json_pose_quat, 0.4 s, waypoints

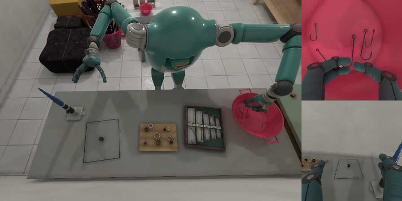R 266 -501 985, 99 -6 -14, -4 -99 12, 126, tips 0 -75 146, 12 74 147, -12 74 147. L 434 434 775, 0 2 -100, -48 -87 -2, 6, tips 0 12 130, 12 -11 130, -12 -11 131. Base. Camera 700 -221 1567, -43 4 -90, 10 99 -1
{"right": {"position": [0.266, -0.501, 0.985], "rotation": [0.058, 0.755, 0.022, 0.652], "gripper": 0.126, "thumb": [0.000, -0.075, 0.146], "index": [0.012, 0.074, 0.147], "middle": [-0.012, 0.074, 0.147]}, "left": {"position": [0.434, 0.434, 0.775], "rotation": [0.011, -0.968, 0.250, 0.001], "gripper": 0.006, "thumb": [0.000, 0.012, 0.130], "index": [0.012, -0.011, 0.130], "middle": [-0.012, -0.011, 0.131]}, "base": [0.000, 0.000, 0.000]}

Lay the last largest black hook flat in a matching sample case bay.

{"left": {"position": [0.443, 0.428, 0.740], "rotation": [0.007, -0.967, 0.253, 0.001], "thumb": [0.000, 0.013, 0.130]}}
